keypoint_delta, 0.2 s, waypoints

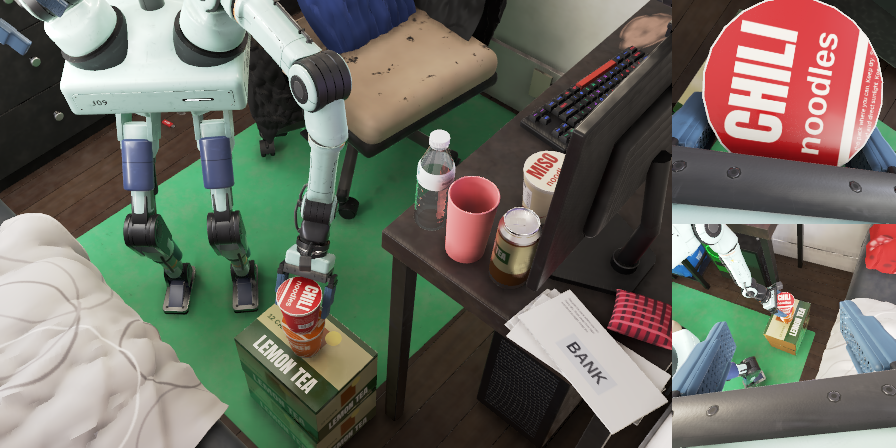R -470 679 945, 74 63 -26, -29 -6 -96, 94. L -109 1341 858, -19 84 -51, -94 0 35, 94. Camera 1817, -2 78 63, 100 3 0

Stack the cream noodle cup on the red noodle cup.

R500500500 L501496502
